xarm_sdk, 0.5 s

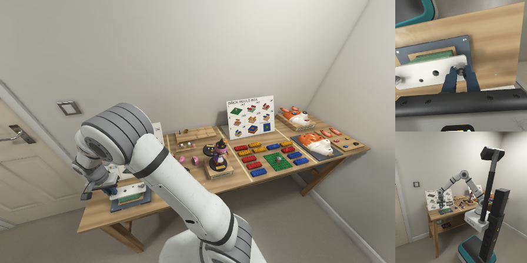R 441 387 87, 0 0 -100, 19 98 0, 16. Base. Camera 3 118 715, 72 -29 -63, -37 -93 0
arm.set_servo_cartesian([441.3, 387.2, 87.2, -179.9, -0.1, 169.0])
arm.set_gripper_position(124)
base.move(0.0, 0.0, 0.0)

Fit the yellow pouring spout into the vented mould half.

arm.set_servo_cartesian([441.4, 387.2, 87.1, -179.9, -0.1, 168.3])
arm.set_gripper_position(385)
